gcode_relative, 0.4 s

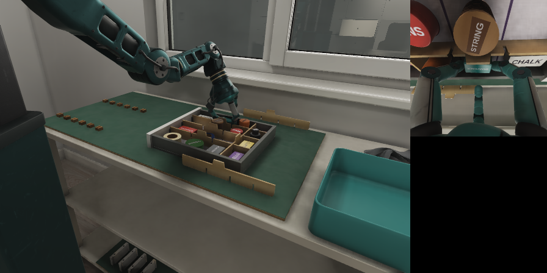R 567 -333 56, 34 -17 -93, 80 56 19, 60, tips 0 -38 153, 30 18 154, -36 21 152. Base. Camera -342 -352 407, 89 10 -43, 12 -99 1

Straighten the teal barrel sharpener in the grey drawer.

G91 G1 X0.0 Y0.0 Z0.0 A0.0 B0.0 C0.0 S44.9
M100 (thumb) 0.0 2.9 -0.8
